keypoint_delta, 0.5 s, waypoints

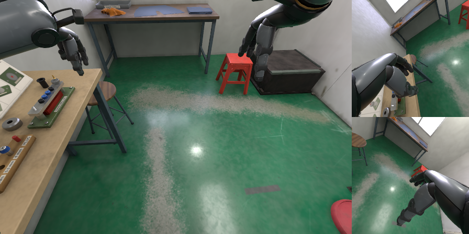R 187 182 357, 0 100 0, 6 0 100, 96, tips 17 -13 122, 29 106 123, 6 107 125, -18 107 121. L -299 241 450, 0 100 1, 29 1 -96, 42, tips 17 -18 123, 26 -76 124, 6 -76 124, -13 -40 67. Base. Camera 452, 0 73 69, 100 0 0

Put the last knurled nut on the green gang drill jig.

R500500501499500500501501500 L500500499498500506502500498t500500500i500500500r500500499 B500500675
